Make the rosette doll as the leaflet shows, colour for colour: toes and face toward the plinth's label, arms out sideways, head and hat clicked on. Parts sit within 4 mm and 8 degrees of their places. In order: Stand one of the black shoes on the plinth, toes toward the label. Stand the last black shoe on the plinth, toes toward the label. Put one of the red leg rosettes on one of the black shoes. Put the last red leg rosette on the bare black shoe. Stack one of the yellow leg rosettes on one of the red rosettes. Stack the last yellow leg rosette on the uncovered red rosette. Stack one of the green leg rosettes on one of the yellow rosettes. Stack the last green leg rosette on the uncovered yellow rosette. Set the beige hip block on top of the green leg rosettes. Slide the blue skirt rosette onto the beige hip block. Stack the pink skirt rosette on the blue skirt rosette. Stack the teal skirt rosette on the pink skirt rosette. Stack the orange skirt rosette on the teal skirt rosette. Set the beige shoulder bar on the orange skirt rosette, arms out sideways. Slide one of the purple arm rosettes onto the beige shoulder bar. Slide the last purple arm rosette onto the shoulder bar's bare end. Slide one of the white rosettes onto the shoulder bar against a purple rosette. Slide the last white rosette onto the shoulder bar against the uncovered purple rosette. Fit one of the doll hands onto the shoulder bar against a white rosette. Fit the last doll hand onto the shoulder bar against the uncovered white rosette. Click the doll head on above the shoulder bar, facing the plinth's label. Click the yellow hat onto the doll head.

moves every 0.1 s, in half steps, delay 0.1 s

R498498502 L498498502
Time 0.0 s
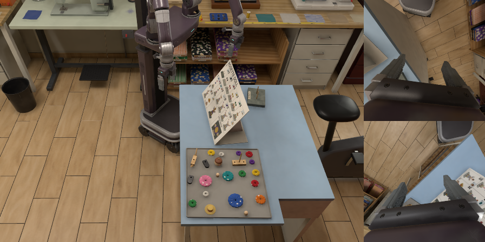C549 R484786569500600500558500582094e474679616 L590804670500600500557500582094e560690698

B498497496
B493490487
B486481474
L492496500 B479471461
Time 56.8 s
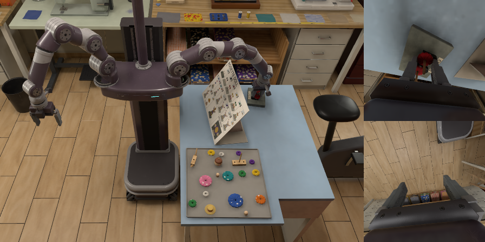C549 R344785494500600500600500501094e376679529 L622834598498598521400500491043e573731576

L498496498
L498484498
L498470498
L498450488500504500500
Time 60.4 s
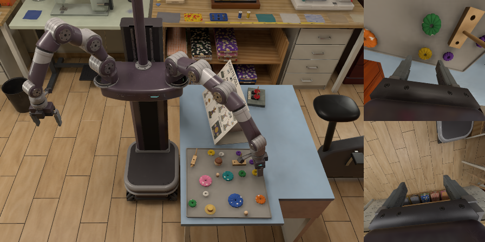C549 R344785494500600500600500501094e376679529 L602835462521598502490500600063e551739503

L500508502
L500518502500498498496
L500526502
L500528502
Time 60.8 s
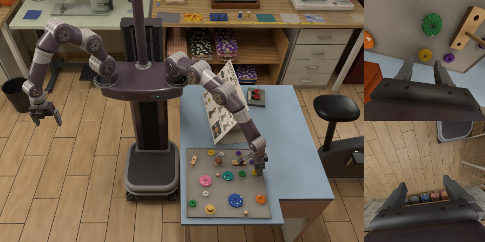C549 R344785494500600500600500501094e376679529 L602838462522598502490500599052e552742503

L498522502
L500512502
L500504500
hold
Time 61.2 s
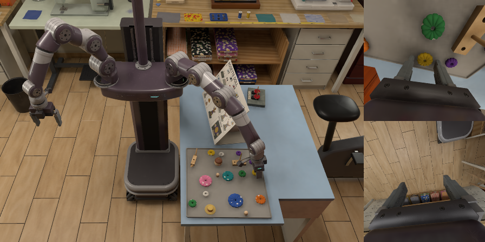C549 R344785494500600500600500501094e376679529 L602842462522598502490500599052e552746503

L498498502
L498498502500500500480
hold
hold
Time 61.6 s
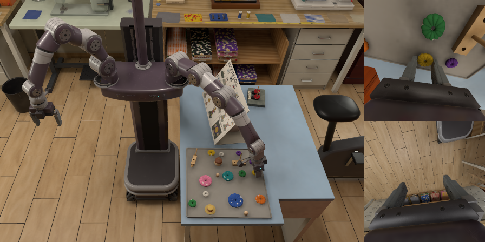C549 R344785494500600500600500501094e376679529 L602842462522598502490500599039e552746503

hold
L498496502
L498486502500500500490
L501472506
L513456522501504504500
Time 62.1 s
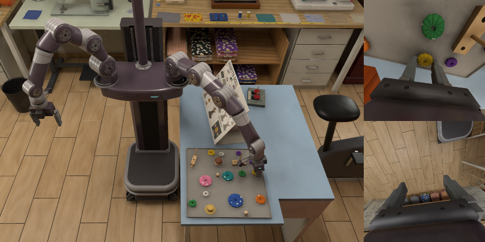C549 R344785494500600500600500501094e376679529 L603838463522598502490500599039e552743503

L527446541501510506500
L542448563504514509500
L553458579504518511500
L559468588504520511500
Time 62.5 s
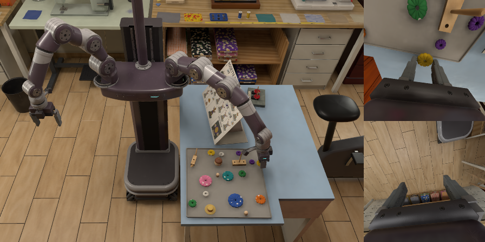C549 R344785494500600500600500501094e376679529 L610830474516599502500498600040e558734510

L560472592504520509500
L556474593504520509500
L550476594504520509500
L543478599502522508500
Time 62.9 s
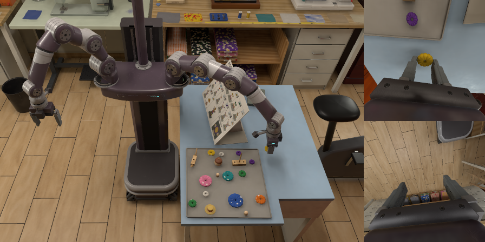C549 R344785494500600500600500501094e376679529 L622825493509600502515496599039e566732522

L535478603499524504500
L526480607498524502500
L516484609498524502500
L506486611498524498500
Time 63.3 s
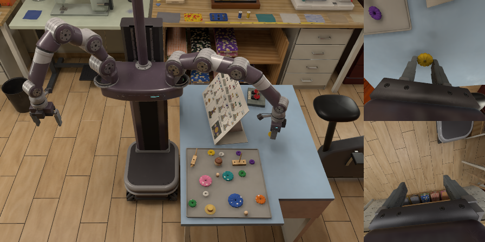C549 R344785494500600500600500501094e376679529 L628821514507600499532499595039e570726535

L498490609497522496500
L490490610495522495500
Re500502500 L486492609495522495500e502456567
L486490609497524495500
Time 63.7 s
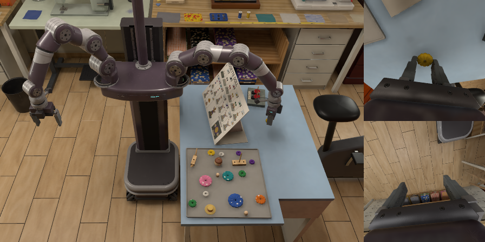C549 R344785494500600500600500501094e376679529 L627820537510599494547501588039e570716549

L488492609497524496500
L490492610497522496500
L492490608497522495500
L494488608497524495500
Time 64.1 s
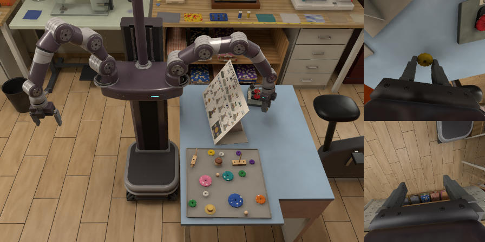C549 R344785494500600500600500501094e376679529 L625818559512599489561502579039e569712564

L496486609497524496500
L496486611499524496500
L498488611499524496500
L499490606499522496500
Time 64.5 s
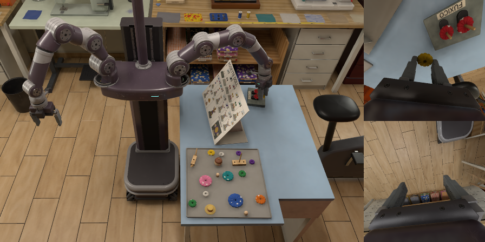C549 R344785494500600500600500501094e376679529 L624816582513598484574501567039e567713579

L502492598499520496500
L501494586500514498500
L502500567500510498500
L503502546
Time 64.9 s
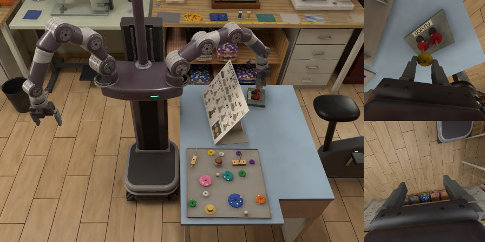C549 R344785494500600500600500501094e376679529 L625815600512598482581501559039e566718590

L501506526
L500502512
hold
hold
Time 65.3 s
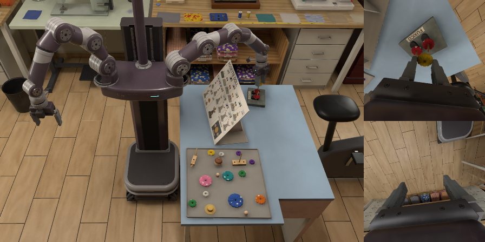C549 R344785494500600500600500501094e376679529 L625816604513598482581500558039e566720592

hold
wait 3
L501508504
L502518510
L502520512
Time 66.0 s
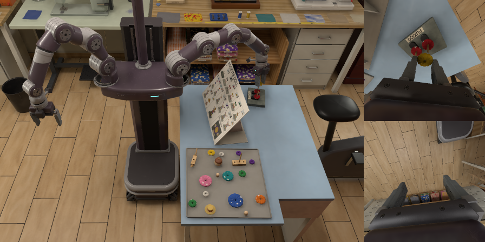C549 R344785494500600500600500501094e376679529 L626818605512598482581500558039e567722592

L502516510
L499514506
L498512502
L498512500
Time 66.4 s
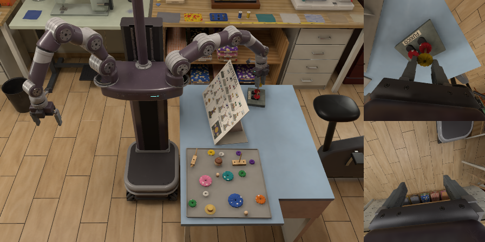C549 R344785494500600500600500501094e376679529 L626821606513598482581500558039e567725593

L498514498
L498528498
L498540498
L500542498
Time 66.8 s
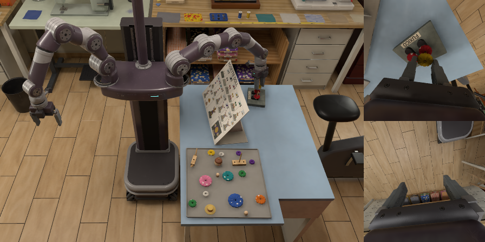C549 R344785494500600500600500501094e376679529 L626827606512598482581501558039e568730594

L500532500
L498516500
hold
L498498498
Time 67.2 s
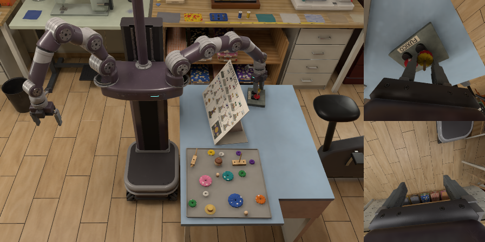C549 R344785494500600500600500501094e376679529 L626832606513598482581500558039e569733594

hold
hold
L500498500500502500514
L500498500500502500509
hold
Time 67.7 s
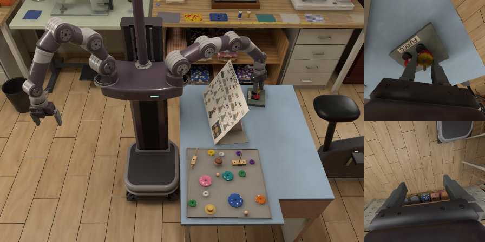C549 R344785494500600500600500501094e376679529 L626832606513598482582500558052e569734594

L498498498
L498496498
L498484498
L498468498
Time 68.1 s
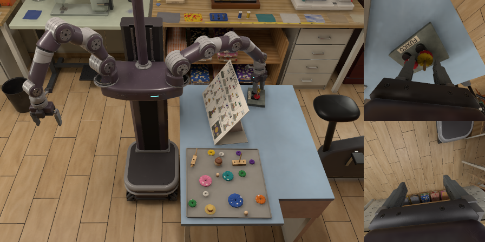C549 R344785494500600500600500501094e376679529 L626831606513598482582500558048e569733594

L495440495
L490420484502502500500
L481408467502506500500
L471406449502510502503
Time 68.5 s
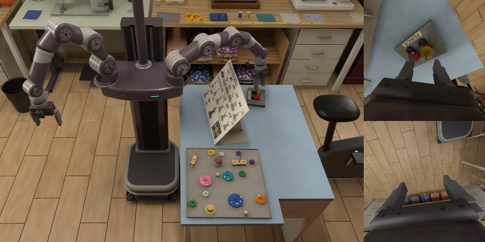C549 R344785494500600500600500501094e376679529 L625819604513598483582499557048e566719591

L465408438502514502500
L462412432504514501500
L459416431504514501500
L459418429502516502500
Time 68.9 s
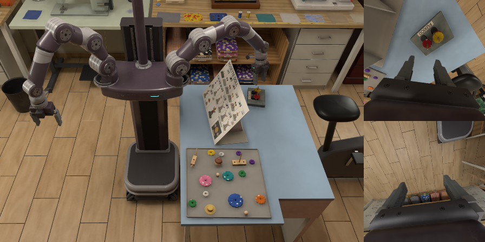C549 R344785494500600500600500501094e376679529 L618801592512598484587497549051e558699582

L457418429502516502500
L454422428502516502503
L452426424502516502500
L447432423502516502500
